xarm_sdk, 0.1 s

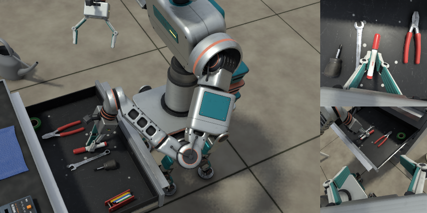R 448 -86 255, 36 58 -73, 84 -54 -1, 144. L 593 222 28, 40 -4 -92, -11 -99 0, 16. Camera 897 1176 1398, -36 -56 -75, -88 46 7
right.set_servo_cartesian([448.0, -86.1, 254.7, -179.5, -43.0, 57.1])
right.set_gripper_position(849)
left.set_servo_cartesian([593.3, 222.2, 28.3, -179.9, -23.8, -6.5])
left.set_gripper_position(94)

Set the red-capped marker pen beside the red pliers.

right.set_servo_cartesian([447.9, -86.2, 254.8, -179.5, -43.0, 57.1])
left.set_servo_cartesian([595.7, 220.6, 52.8, -179.9, -23.8, -6.4])
left.set_gripper_position(0)
